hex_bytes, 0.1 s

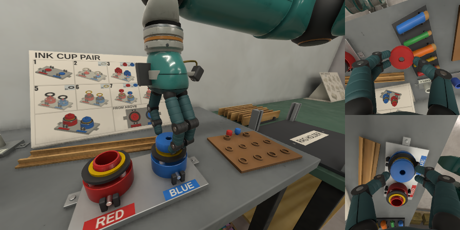R -11 118 204, 1 100 1, 58 0 -82, 53, tips 0 -36 145, 12 34 146, -12 34 146. L -336 87 75, 0 100 0, -100 0 -8, 45, tips 0 30 145, 12 -32 146, -12 -31 146. Base. Head -23 20. Camera 208, 0 34 94, 100 0 0

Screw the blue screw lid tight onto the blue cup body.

80380F7FC7F080752B934800800800800800800800800800800800800800800800C29800800800800800800800800800800800800800800
